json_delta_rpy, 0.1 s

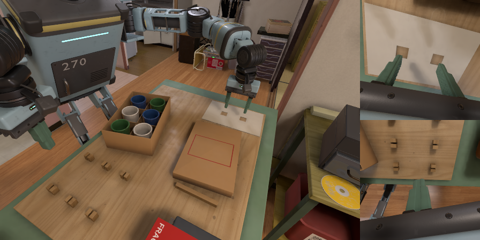R 470 -280 163, 1 0 -100, 50 -87 0, 0. L 666 303 62, 0 0 -100, -96 -29 0, 65. Base. Camera 873 -297 477, -49 59 -64, 75 66 4

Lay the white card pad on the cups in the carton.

{"left": {"position": {"x": 0.0, "y": 0.1, "z": -3.8}}}
